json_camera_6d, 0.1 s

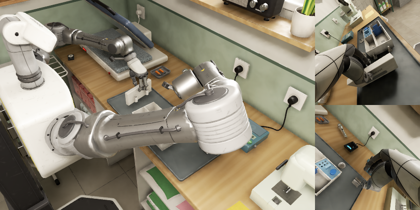R 149 32 1014, 1 74 67, 66 -51 56, 32, tips 15 27 134, 25 74 135, 7 75 135, -11 44 71. L -97 -92 1376, 1 75 66, -74 -44 51, 16, tips 16 -34 134, 26 -65 135, 7 -66 135, -11 -47 60. Camera 938, -1 -75 -66
{"right": {"position": [0.149, 0.032, 1.014], "rotation": [-0.754, -0.437, 0.490, 0.657, -0.508, 0.557], "gripper": 0.032, "thumb": [0.015, 0.027, 0.134], "index": [0.025, 0.074, 0.135], "middle": [0.007, 0.075, 0.135], "ring": [-0.011, 0.044, 0.071]}, "left": {"position": [-0.097, -0.092, 1.376], "rotation": [-0.671, 0.496, -0.551, -0.741, -0.440, 0.506], "gripper": 0.016, "thumb": [0.016, -0.034, 0.134], "index": [0.026, -0.065, 0.135], "middle": [0.007, -0.066, 0.135], "ring": [-0.011, -0.047, 0.060]}}

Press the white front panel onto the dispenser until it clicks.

{"right": {"position": [0.149, 0.032, 1.014], "rotation": [-0.754, -0.437, 0.490, 0.657, -0.508, 0.557], "gripper": 0.032, "thumb": [0.015, 0.026, 0.134], "index": [0.025, 0.074, 0.135], "middle": [0.007, 0.075, 0.136], "ring": [-0.011, 0.044, 0.071]}, "left": {"position": [-0.095, -0.078, 1.343], "rotation": [-0.715, 0.467, -0.520, -0.699, -0.470, 0.539], "gripper": 0.001, "thumb": [0.017, -0.053, 0.127], "index": [0.024, -0.055, 0.133], "middle": [0.006, -0.058, 0.131], "ring": [-0.011, -0.046, 0.061]}}
